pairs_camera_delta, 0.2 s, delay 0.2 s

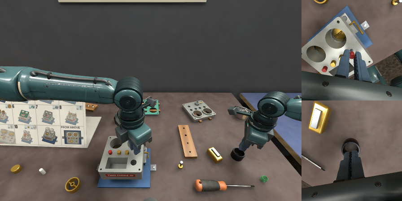R 351 175 518, -1 79 61, 50 -53 69, 4. L -50 151 432, 0 80 60, 64 46 -62, 11. Base. Head 0 37. Camera 518, 0 -80 -60

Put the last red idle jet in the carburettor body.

R: grip=+3 | L: position x=+0 y=+8 z=+6 rotation rx=+0.0 ry=+0.0 rz=+0.0 grip=-2 | base forward=+0 left=+0 turn_left=+0.0
